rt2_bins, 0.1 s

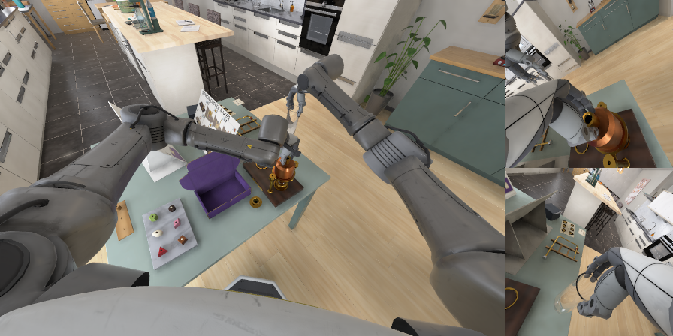R 844 -79 304, 0 0 -100, 88 48 0, 50, tips 13 16 134, 26 83 135, 7 82 135, -11 46 60. L 608 -62 226, 1 0 -100, -86 52 -1, 27, tips 15 -28 134, 25 -71 135, 6 -72 135, -11 -47 60. Base. Camera 134 11 735, 62 9 -78, 14 -99 0

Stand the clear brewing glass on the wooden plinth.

0 128 128 128 128 128 128 169 128 128 128 128 128 128 128 128 128 128 128 128 128 128 128 128 128 128 173 129 127 128 128 129 128 128 129 128 128 127 128 128 128 128
